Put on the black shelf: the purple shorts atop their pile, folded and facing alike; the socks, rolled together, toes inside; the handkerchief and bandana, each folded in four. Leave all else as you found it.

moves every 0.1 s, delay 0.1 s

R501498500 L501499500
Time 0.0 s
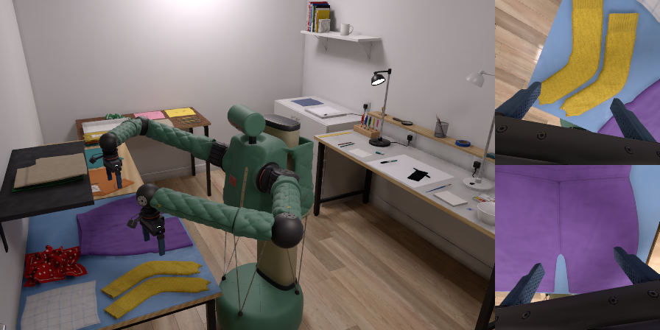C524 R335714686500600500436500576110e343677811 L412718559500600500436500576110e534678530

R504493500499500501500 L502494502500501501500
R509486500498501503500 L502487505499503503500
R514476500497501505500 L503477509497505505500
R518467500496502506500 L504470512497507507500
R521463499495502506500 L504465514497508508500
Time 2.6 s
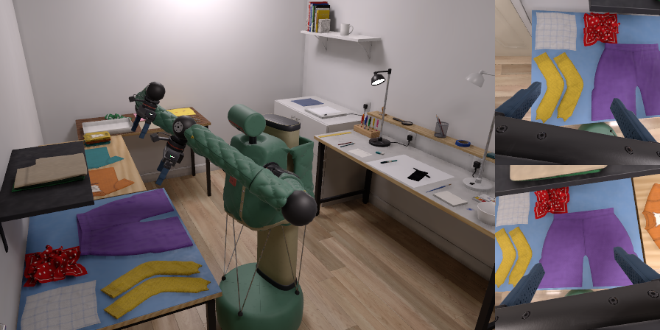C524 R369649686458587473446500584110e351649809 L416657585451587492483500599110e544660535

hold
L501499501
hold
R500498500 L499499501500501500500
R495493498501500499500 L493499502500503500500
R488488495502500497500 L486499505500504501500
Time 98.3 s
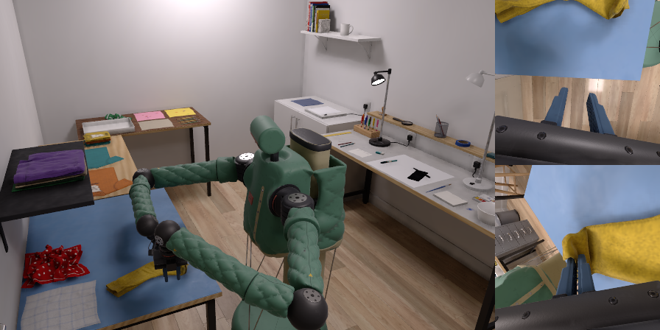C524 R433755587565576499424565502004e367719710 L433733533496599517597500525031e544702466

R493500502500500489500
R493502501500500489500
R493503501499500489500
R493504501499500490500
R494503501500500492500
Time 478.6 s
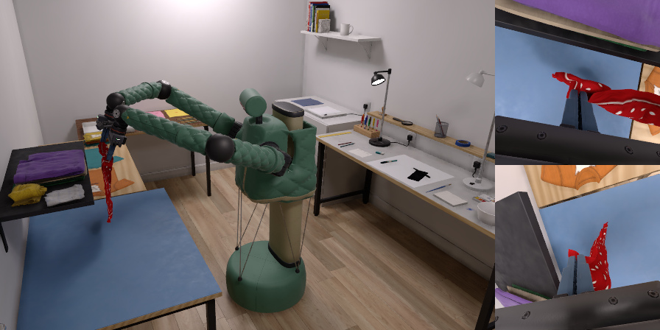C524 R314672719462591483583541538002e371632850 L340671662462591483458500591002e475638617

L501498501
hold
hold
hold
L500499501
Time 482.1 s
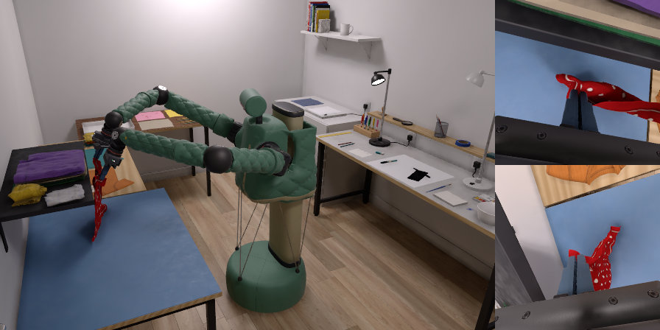C524 R304694717453586479578552536002e366641851 L332694656452585478459500591002e473649613

R523522511501500498500 L524522511501500498500e503510494
R522522510 L522522510501500498500e502509495
R522523510501500498500 L522523510501500498500e502510495
R522523510501500498500 L522524510501500498500e501511495
R522522510501500498500 L522523510501500498500
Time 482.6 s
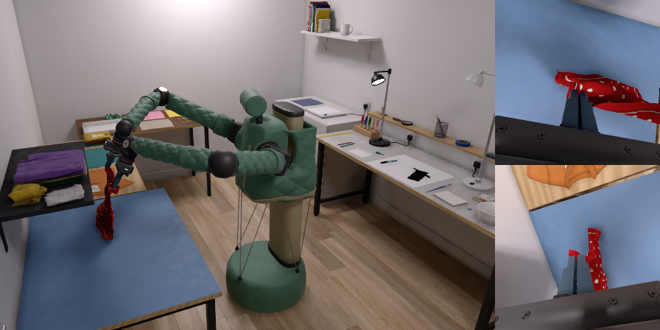C524 R316707722455587480579549537002e366645858 L344707661455587479458500591002e478652609

R523523510501500498500 L523523510501500498500
R522522510501500498500e497509502 L522521510501500498500
R523522510501500497500e497508502 L523521511501500498500
R524521510e497509502 L523521511501500498500
R524522511501500498500e497510502 L524521511501500498500
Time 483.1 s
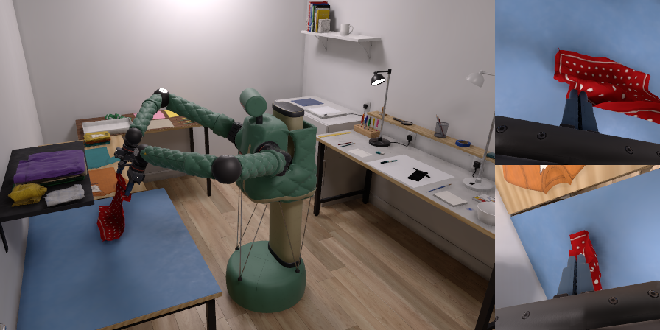C524 R328719728458589481581546537002e365648862 L356719667458589481458500591002e482656605

R523521511501500498500e497510502 L524521511501500497500
R523520511501500498500e496511502 L524520511
R524520511501500498500e496510502 L524520511501500498500
R525520512501500498500e497510502 L525520511501500498500
R525519511e497510502 L524519511
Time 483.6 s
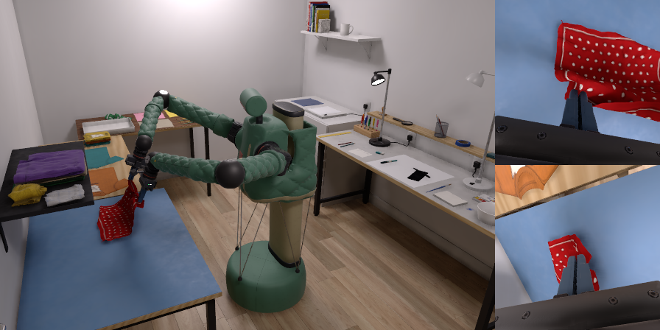C524 R340732733461591483582542538002e365651866 L368732672461591482458500591002e485660602

R526519511501500498500e497510502 L525519511501500498500
R525517511 L525518511
R522515510e495518503 L522516510e500508498
R520513509500500499500e490539508 L520513509501500499500e499506499
R519512509500500498500e488557511 L519511509
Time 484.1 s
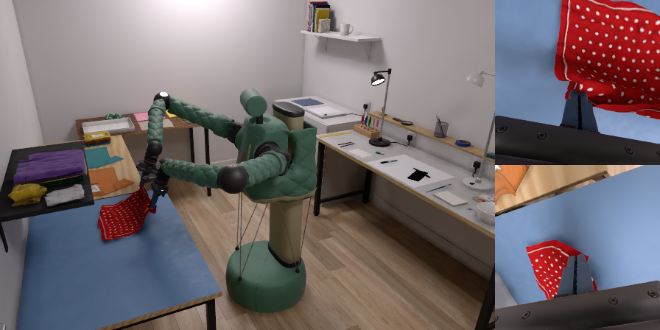C524 R353742739463592484583540538002e364656869 L381742678464592483458500591002e488664600

R519513510501500498500e489565510 L519512510501500498500
R521514510e491569510 L521512510
R522512510500500499500e495567509 L522511510
R523511510e498563507 L523511510
R523511510e501562503 L524512510
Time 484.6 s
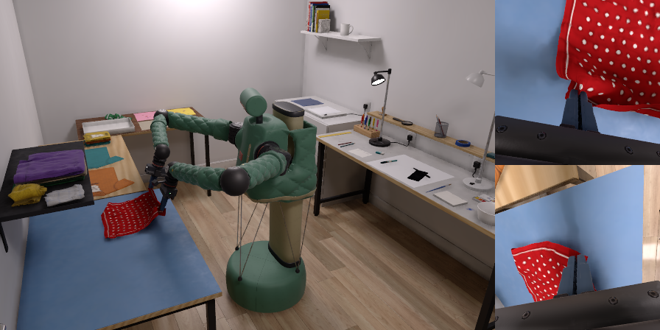C524 R364749744466593484584538539002e360688876 L391749683465593485459500591002e490666599

R524511510e503559503 L524511511
R525512511e506560502 L524510511
R527511512e508559502 L527510512500499499500
R528510512e510556500 L528510513
R523508510e510546498 L523509511
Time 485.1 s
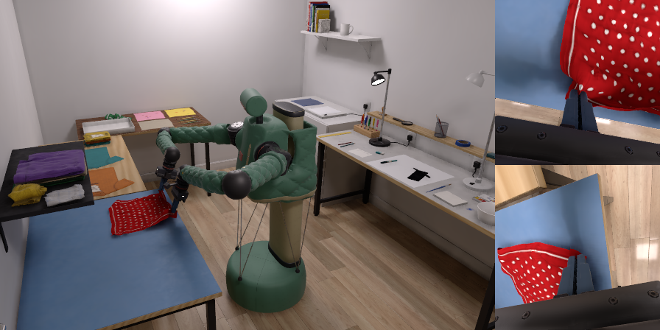C524 R377755750466593484584537539002e363719879 L404755689466593484458500591002e491670597

R518506508e509536498 L518506508
R509503504e505518498 L510502504
hold
R501499500
hold
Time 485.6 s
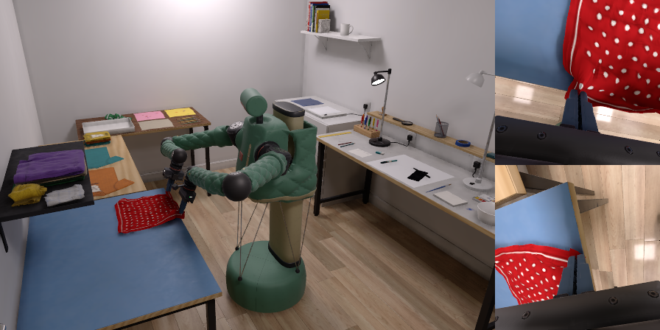C524 R384759754466593484584537539002e366734879 L412758692466593484458500591002e491671597

hold
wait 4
R504501502502500496500 L504502501502500496500
R507504503504500491500 L507505501504500492500
R508506503505500489500 L508505501505500490500
R507505503505500490511 L508505501504500490511
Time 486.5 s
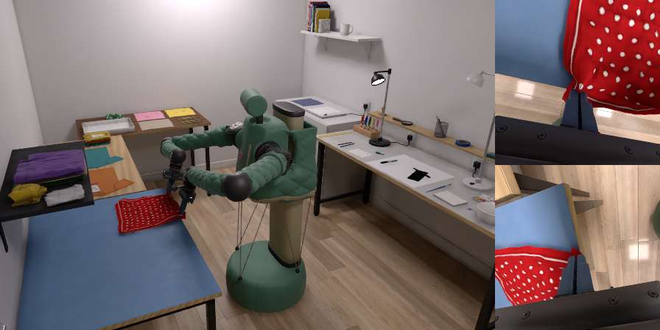C524 R385760754472595487587531540002e366734879 L413760693472595487458500591002e492672597

R504502502 L506503501503500494500
R502500501501500498500
hold
R501499500500500500525 L501498501500500500525
R501499500
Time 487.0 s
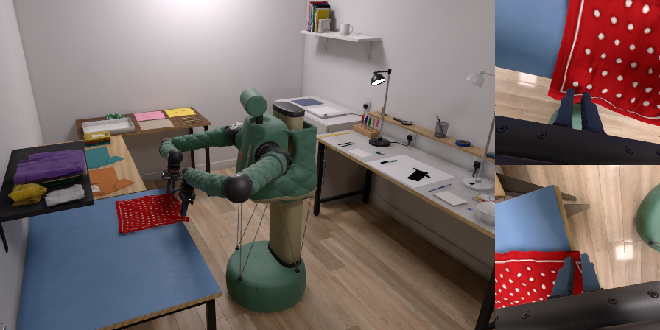C524 R387761755481598492589520541013e366735878 L415761693481598492458499591013e492673596

L500499500
hold
R501498500500500500512 L501499500500500500512
hold
hold
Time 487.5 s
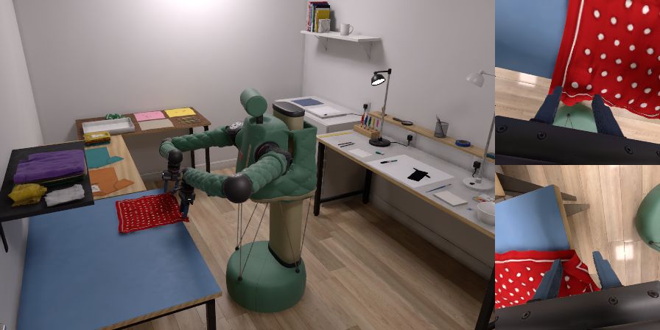C524 R387761755481598492589520541050e366735877 L415761693481598492458499591050e492673596

hold
R502499501
R508500504501500497500 L502498502500500498500
R514502507503500494500e503512499 L505497503501500496500
R520502509505500490500e508532492 L507496503503500494500
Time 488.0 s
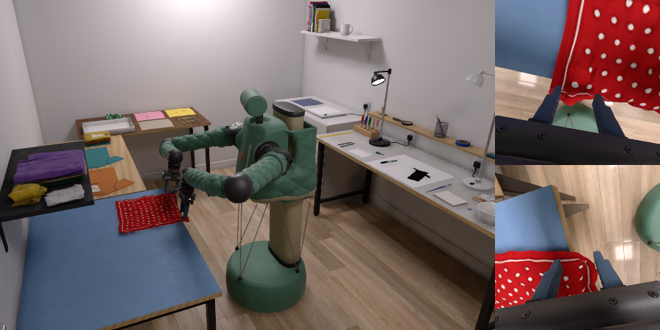C524 R388762756483598492589519541050e366736878 L416761693482598492458500591050e492673597

R522500509506499488500e512545487 L507495503503501493500
R514497506504495490500e507524492 L505492502502503494500
R505493503503490494500e496490499 L503488502502505496500
R499485501502487498500e488469501 L502485500501506497500
R497478498500485500500e487463500 L501484499500507498500e501492502
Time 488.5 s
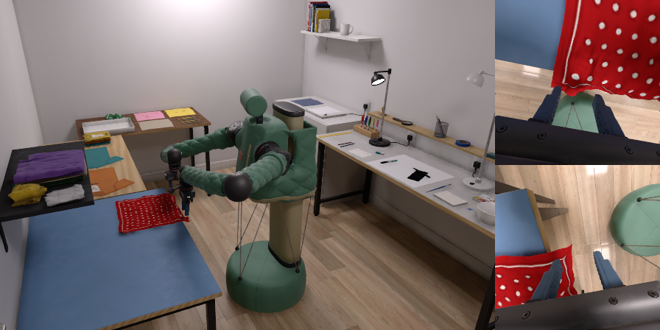C524 R396761759500600500587500549050e368745875 L418758694492600497462500592050e493671597

R496476497500484500500e488463500 L501484499500508498500
R495478498500484500500e491466500 L501484500500508498500
R494483498500485500500e493469501 L501487500500508499500
R494488498500485500500e494470502 L500490499500508499500
R494489497500484500500e494470503 L499490498500508499500
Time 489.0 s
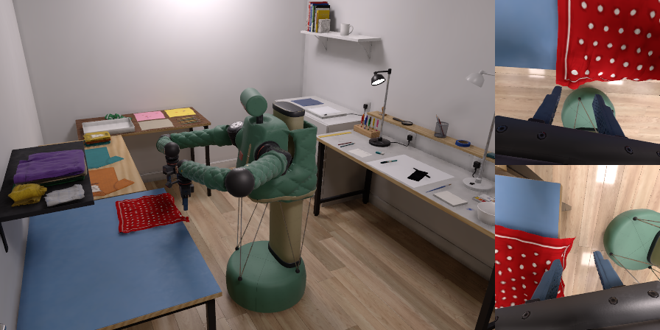C524 R393751758500600501570500572050e362726875 L418751694495600498476501597050e494666597

R495490498500484500503e496474502 L498491498500508500503
R494490498500484500500e498484499 L498491499500508500500
R494490498500484500500e498492500 L497491498500508499500
R494492498500485500500 L497492498500508499500
R493492497500484500500 L496492497500508500500
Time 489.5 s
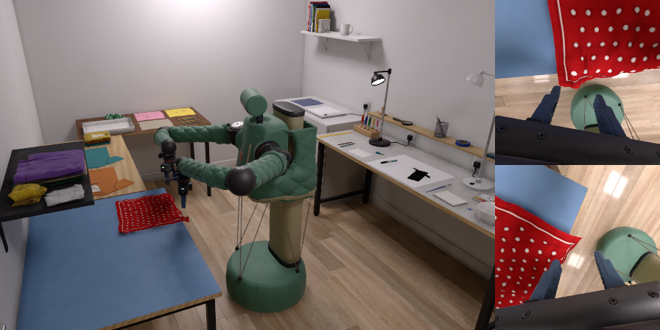C524 R389746756500600501546500589053e361713876 L417746693496600499490501600053e496665597

R493492497500484500500 L495492497500507500500
R493493498500484500500 L495493497500507499500
R493493498500484500500 L494493497500508499500
R492493498500485500500 L494493496500508500500
R492493497500485500500 L494493496500508500500
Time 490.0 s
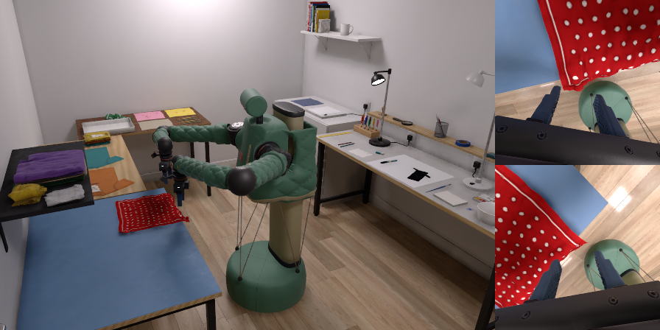C524 R385743755500600501517499599053e360712875 L414743691497600500505501600053e496665597

R493493497500484500503 L494494496500508500503
R493494497500484500500 L493494496500508499500
R492495498500484500500 L493494496500508499500e494499502
R492495498500484500500 L493494496500508500500e495499502
R492495498499485500500 L493495497500508500500
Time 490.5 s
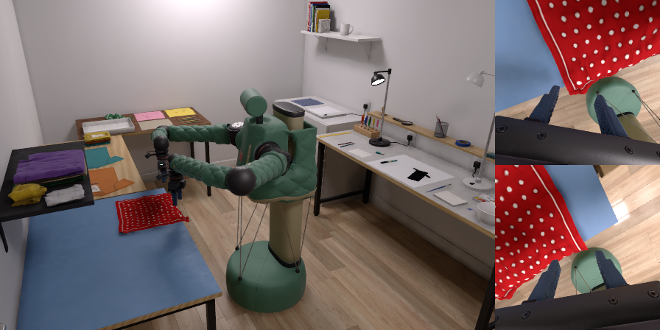C524 R380740753500600501487499599056e360711874 L410740688499600500520500598056e496664597

R492495497499485500500 L493495496500508500500
R492495497500484500500 L493495496500508499500
R493495497500484501500 L493495496499508499500
R493496498500484501503 L493495496499507500503
R492496498500484500500e499498497 L493495496500507500500
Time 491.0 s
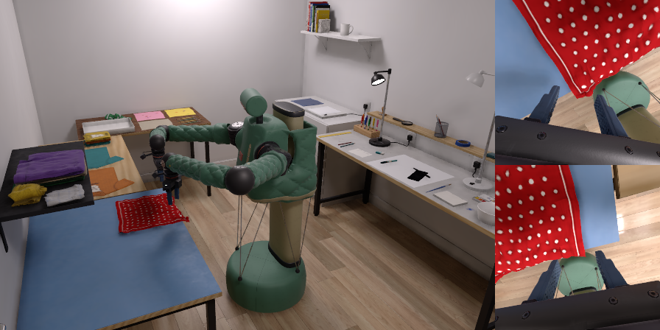C524 R376738751500600500459500591056e359710873 L406738686500600500535500594056e494664598

R492496497500485500500e498488498 L494496497500508500500
R493496497500485500500e498482499 L495497497500508500500e494502502
R493496498500484500500e499488498 L494497496500508500500
R493495498500484500500 L493495496500508500500
R493498498500484500500 L494497497500508500500
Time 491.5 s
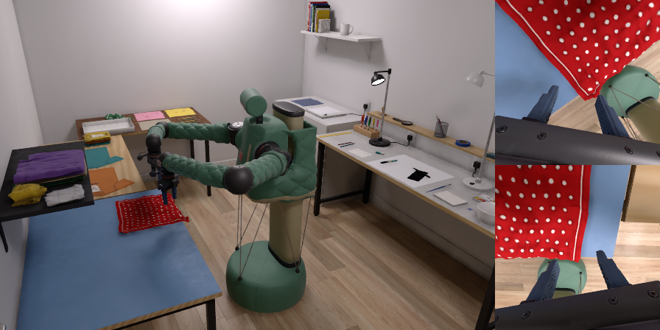C524 R371736750500600500434500575059e359704873 L402736683500600500548500588059e493664598

R493497497500484500500 L494497497500508500500
R493496497500485500500 L494497497500508500500
R493496497500485500500 L494497497500507500500
R493496497500484501500 L493496497500507500500
R493497497500484501500 L493496496500508501500
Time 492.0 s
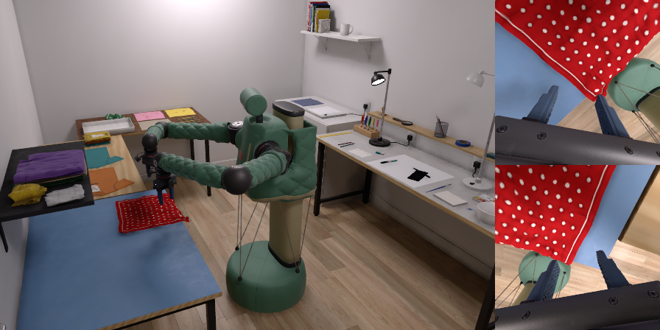C524 R367736748501600501415500552059e358704871 L398736681500600500561499580059e492664598

R492497497500484500500 L493497496500508501500
R492497497500485500500 L493497496500508500500
R493496498500484500500 L493497497500508500500
R493497498500484500500 L493497497500508500500
R493497497500485500500 L493497496499508500500
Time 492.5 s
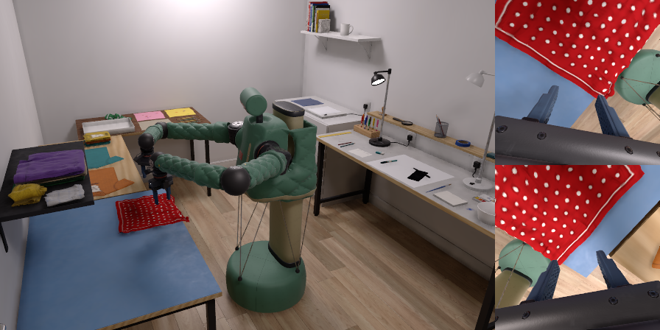C524 R362735746500600501403500524059e358704869 L394735679500600501572499570059e490665599

R493497497500485500500 L493497496499508500500
R492497497500484500500e498499495 L493497496500508501500
R492498497499484500500 L493497496500508501500e494503503
R493497497500485500500 L493498496500507500500e492500504
R493496498500484501500 L492497497500508500500
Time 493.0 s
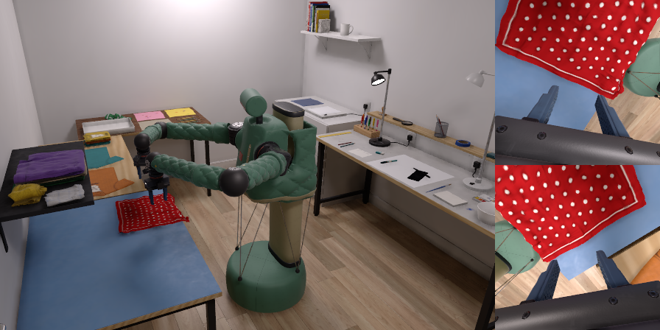C524 R358734744501600500400501495059e357703868 L389734677500600500582500558059e489666599

R492498498500484501500 L492499497500508500500
R492499497500484500500 L492498496500508500500
R493499497500485500500 L493498496500507500500
R495498498500488500500 L494498497500506500500
R496498498500492500500 L496498498500504501500
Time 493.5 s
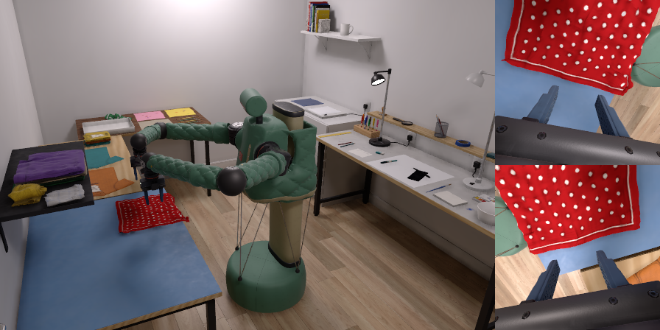C524 R353734743500600501406500466059e357703866 L385734674500600500589499546059e486667600

R498498499500495500500 L499498499500502501500
L501499500500501500500
L501499501
hold
R501500501
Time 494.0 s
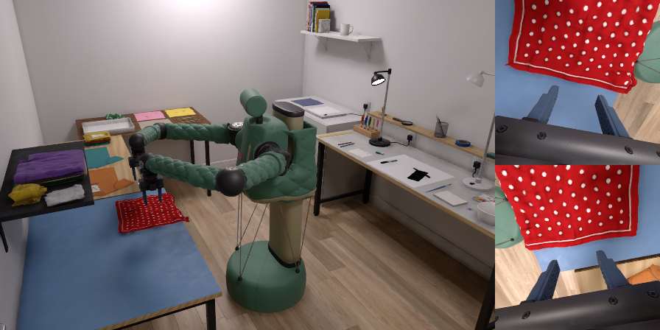C524 R352734742500600501409501458059e356703865 L383734674500600501591500542059e486667600

R503504501 L500504500
R504510501499501500500 L500511500
R505518502500502500500 L499519499
R507525503500502500500 L499524499e492511501
R507527503500502500500 L499527499
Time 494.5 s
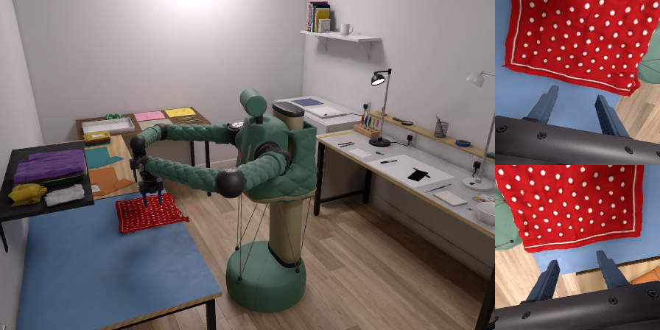C524 R353738743500600500409500459059e357706866 L383738673500600501591500542059e485670600

R505527503500502501500e502514503 L500527499
R504527502500502500500e502514502 L500527499
R503526501500502500500e501513500 L500526499
R502528501 L501527500
R501527500 L500526501
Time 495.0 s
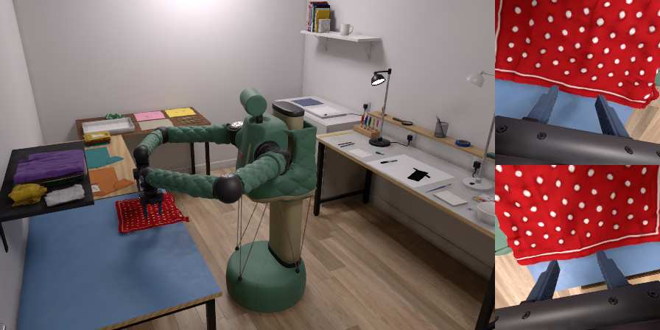C524 R356754744500600501407500463059e358712869 L382754673500600501591499542059e483675600

R501520500 L500520501
R501515501 L501514500e493507502
R501507501 L501506500
hold
R501499500
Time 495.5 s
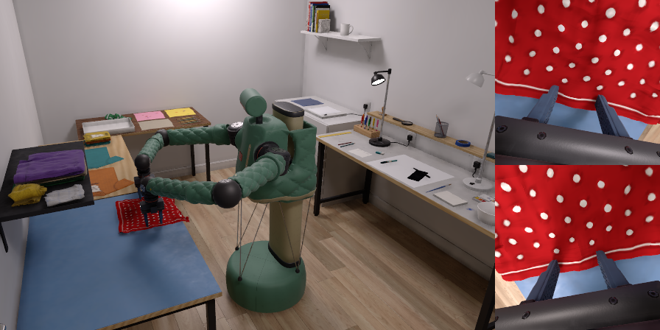C524 R356764744500600501407500463059e359717869 L382764673500600501591500542059e482680600

hold
L501499501
R501500500 L501500501
R501502501 L501502501
R501503501 L501503500
R500503500500500500497 L501503500
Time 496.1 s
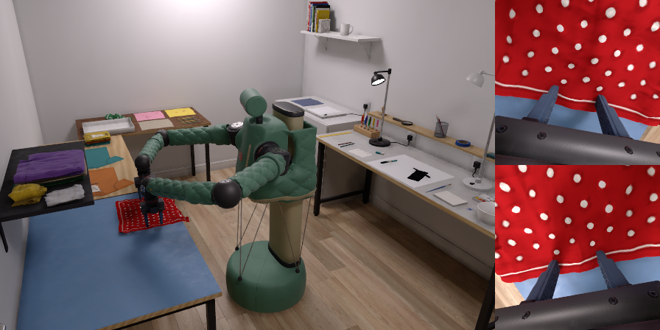C524 R356765744500600501407500463059e359717869 L382765673500600501591500542059e481680600

R501503500500500500509 L501503500500500500497
hold
hold
hold
hold
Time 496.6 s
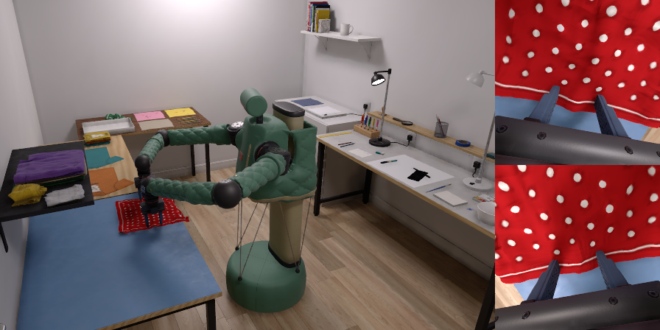C524 R356765744500600500407500463058e359718869 L382765673500600500591500542056e481681600

R500503500500500500490 L501503500500500500490
R500503500500500500490
R501503501500500500490
R501503501500500500497
L501502500
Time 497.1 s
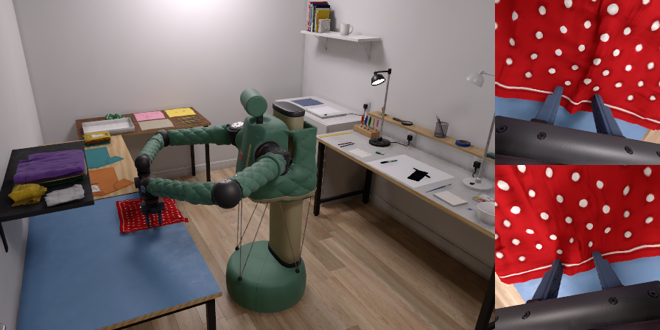C524 R356765744500600500407500463048e359718869 L382765673500600500591500542046e481681600

R501502501
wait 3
R501503501
hold
hold
L501503500
hold
hold
L501502500
hold
hold
R501502501 L501503500
hold
R501503501
L501502500
hold
hold
L501503500
hold
hold
L501502500
hold
L501503500
hold
hold
L501502500
hold
hold
L501503500
hold
hold
L501502500
hold
L501503500
hold
hold
L501502500
hold
L501503500
hold
hold
L501502500
hold
R501503501500500500490 L501503500500500500490
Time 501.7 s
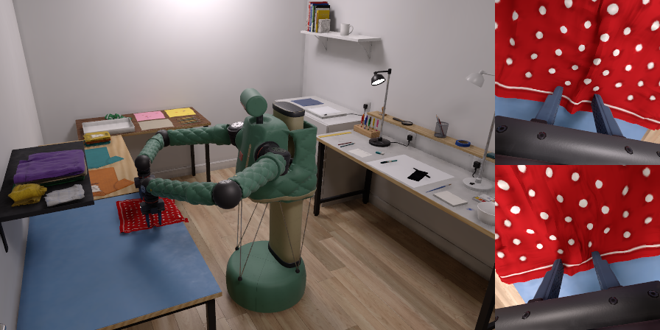C524 R356765744500600500407500463045e359718869 L382765673500600500591500542046e481681600

L501503500500500500490
L501502500500500500490
R501502500500500500497 L501503500500500500490
R501503500 L501503500500500500497
hold
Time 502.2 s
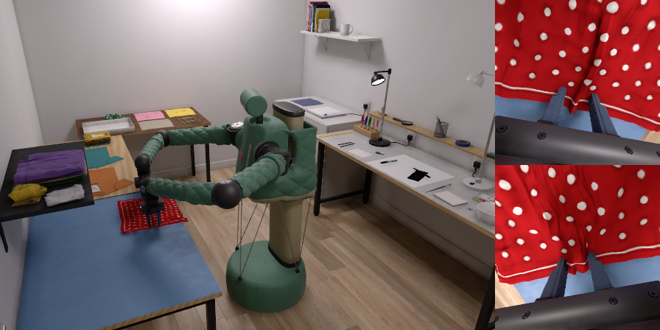C524 R356765744500600500407500463033e359718869 L382765673500600500591500542036e481681600

L501502500
hold
L501503500
hold
R501503501500500500490 L501503500500500500490
L501502500500500500490
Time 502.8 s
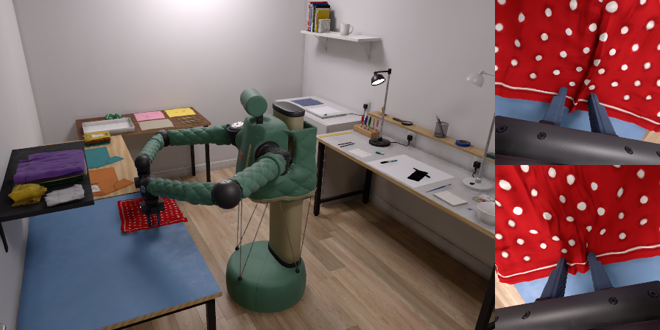C524 R356765744500600500407500463033e359718869 L382765673500600500591500542025e481681600

L501502500500500500497
R501503500500500500497 L501503500
hold
hold
R501503500500500500490 L501502500500500500490
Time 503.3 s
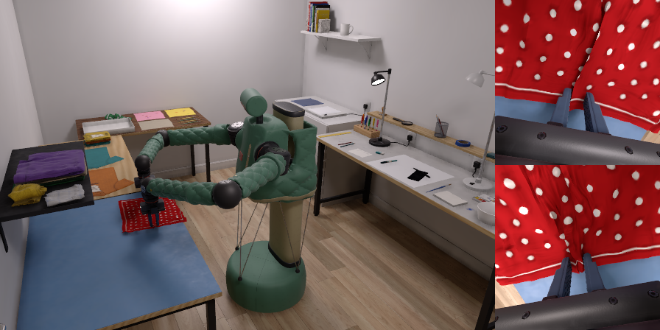C524 R356765744500600500407500463020e359718869 L382765673500600500591500542021e481681600

hold
L501503500500500500497
hold
R501502501500500500495 L501503500500500500495
R501503501500500500495
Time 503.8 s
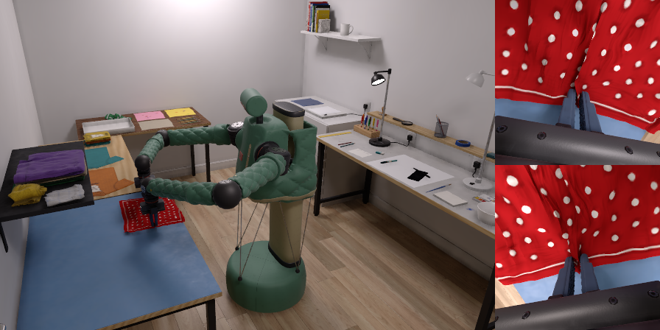C524 R356765744500600500407500463003e359718869 L382765673500600500591500542002e481681600

L501502500
hold
hold
L501503500
hold
hold
L501502500
hold
L501503500
hold
hold
L501502500
hold
hold
L501503500
hold
hold
hold
L501502500
hold
hold
L501503500
hold
hold
L501502500
hold
hold
L501503500
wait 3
L501502500
hold
hold
L501503500
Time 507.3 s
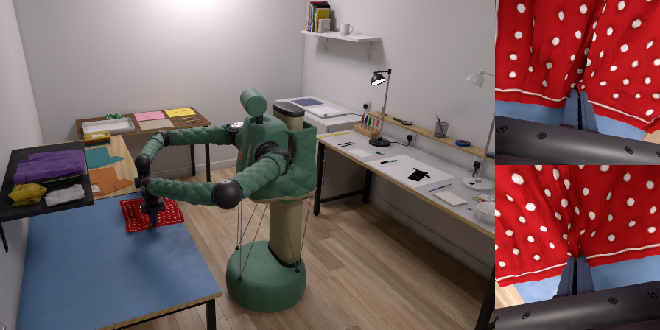C524 R356765744500600500407500463003e359718869 L382765673500600500591500542002e481681600

hold
hold
L501502500
hold
hold
L501503500
hold
hold
L501502500
hold
hold
L501503500
hold
hold
L501502500
hold
hold
L501503500
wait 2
R501497500 L502497500
R500490500 L503490500
R499480500 L503480500
R498472500500499500500 L504473501
R498470499 L503470501e502490500
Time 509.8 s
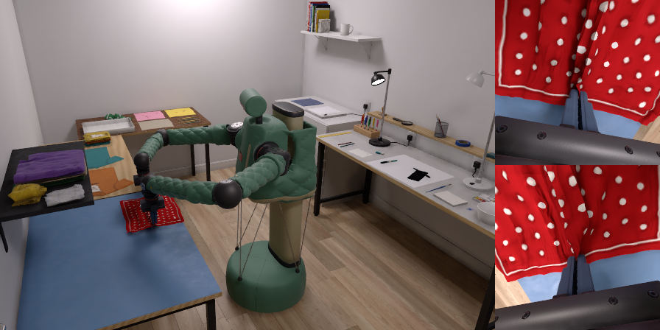C524 R355760743500600500407500463003e359716869 L383760673500600500591500542002e483680599

R497471498500499500500 L502471500e499490502
R496471498500499500500 L500472499e499490502
R495471499500498500500 L499472498e499491502
R496472499 L498471498e499491502
R495471498500499500500 L498472499e497491503
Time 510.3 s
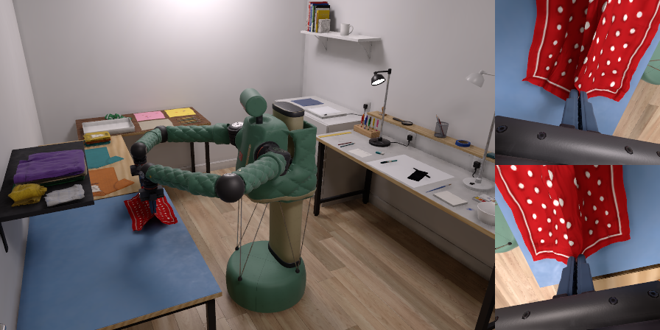C524 R352745742500600500408500460003e357709867 L383745672500600500591500542002e485673599

R493472497500499500500 L497472498500500500500e496490504
R491473496 L495472498
R489475495500499500500 L491474496
R487477495e497489489 L488476495
R484478493e496480489 L485479493
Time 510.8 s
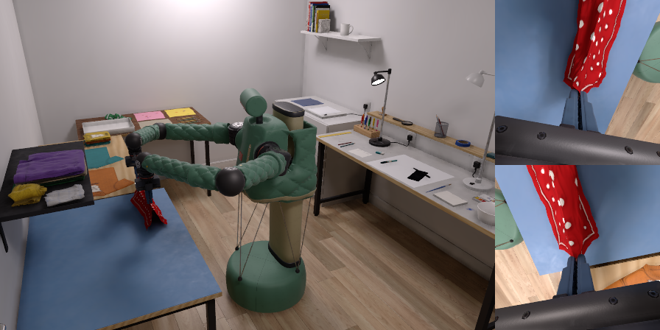C524 R347731740501600500409501459003e356703863 L379731670500600500591500542002e485667601

R482479492500500501500e497475488 L483480492e491502504
R481483492e497483486 L482484491e485501508
R480482491 L480482491e484494509
R484488494 L484488493e485498508
R489491496 L488491496e488501506
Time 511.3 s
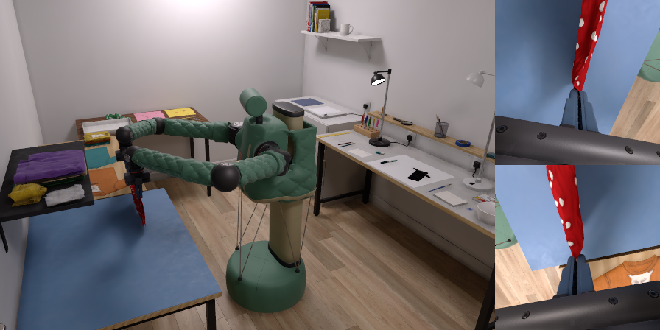C524 R337721735500600500409500459003e355692858 L369722665500600500591500542002e481664604

R495495498 L494494498e491502504
hold
hold
hold
hold
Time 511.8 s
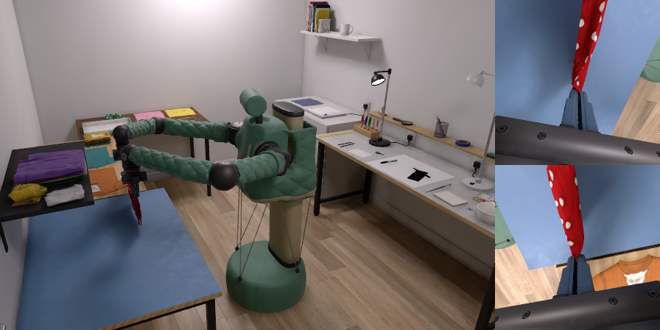C524 R335720734500600500409500459003e355691856 L367720665500600500591500542002e479663605

hold
hold
hold
hold
hold
